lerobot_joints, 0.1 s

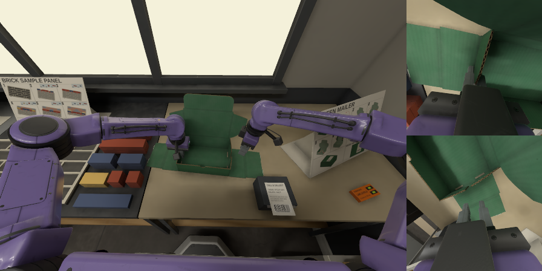R joints 114 44 59 105 -48 -80 8, 489 -160 908, -1 13 -99, 92 -39 -7, 23. L joints 101 32 61 96 -63 -77 78, 512 121 823, 4 0 -100, -8 -100 0, 6. Torso joints 713. Base. Head 2 50. Camera 126 2 1425, 65 2 -76, 3 -100 0
{"right_j1.pos": 114.0, "right_j2.pos": 44.4, "right_j3.pos": 59.0, "right_j4.pos": 105.2, "right_j5.pos": -48.4, "right_j6.pos": -79.5, "right_j7.pos": 7.8, "right_grip.pos": 25, "left_j1.pos": 100.5, "left_j2.pos": 31.6, "left_j3.pos": 61.1, "left_j4.pos": 95.9, "left_j5.pos": -63.0, "left_j6.pos": -76.6, "left_j7.pos": 78.3, "left_grip.pos": 7, "t1.pos": 713.3, "forward.pos": 0.0, "left.pos": 0.0, "turn_left.pos": 0.0, "pan.pos": 1.7, "tilt.pos": 49.7}

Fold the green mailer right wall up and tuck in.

{"right_j1.pos": 114.7, "right_j2.pos": 52.5, "right_j3.pos": 56.6, "right_j4.pos": 106.0, "right_j5.pos": -46.0, "right_j6.pos": -77.5, "right_j7.pos": 10.3, "right_grip.pos": 12, "left_j1.pos": 100.0, "left_j2.pos": 31.3, "left_j3.pos": 61.0, "left_j4.pos": 95.3, "left_j5.pos": -63.4, "left_j6.pos": -76.2, "left_j7.pos": 78.1, "left_grip.pos": 0, "t1.pos": 713.0, "forward.pos": 0.0, "left.pos": 0.0, "turn_left.pos": 0.0, "pan.pos": 1.7, "tilt.pos": 49.7}
